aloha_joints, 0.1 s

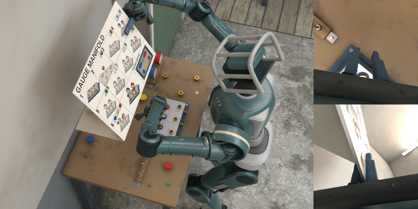R joints 119 21 -82 53 -8 60 -24, 518 23 641, -2 100 -1, -87 -2 50, 3. L joints 106 24 -120 114 -101 71 -59, 427 100 75, 25 14 -96, 50 -87 1, 25. Torso joints 385. Base. Camera 80 984 1784, 17 -51 -85, -95 -30 -1
[1.846, 0.411, -2.093, 1.981, -1.763, 1.231, -1.025, 0.23, 2.076, 0.374, -1.427, 0.928, -0.144, 1.049, -0.414, 0.03, 0.385, 0.000, 0.000, 0.000]

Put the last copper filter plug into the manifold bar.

[1.833, 0.481, -2.111, 1.867, -1.743, 1.195, -1.205, 0.25, 2.069, 0.378, -1.421, 0.937, -0.138, 1.036, -0.420, 0.00, 0.385, 0.000, 0.000, 0.000]
